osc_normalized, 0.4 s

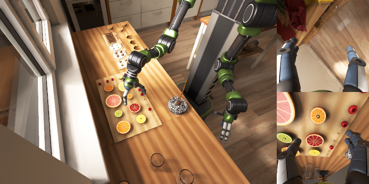R 691 63 903, -4 23 -97, -99 -12 1, 120, tips 0 -69 145, 12 68 147, -12 68 147. L 289 477 717, 31 34 -89, -76 -47 -45, 126, tips 0 75 145, 12 -74 147, -12 -74 147. Base. Camera 956 525 1640, -33 -52 -79, -84 54 0

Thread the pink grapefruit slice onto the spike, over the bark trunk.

[0.398, -0.252, -0.012, -0.054, -0.009, -0.148, -0.90, 0.000, 0.000, 0.000, 0.000, 0.000, 0.000, 0.000, 0.000, 0.000, 0.000, 0.000, 0.000, 0.000, 0.000, 0.000, -1.00, 0.000, 0.000, 0.000, 0.000, 0.000, 0.000, 0.000, 0.000, 0.000, 0.000, 0.000, 0.000]
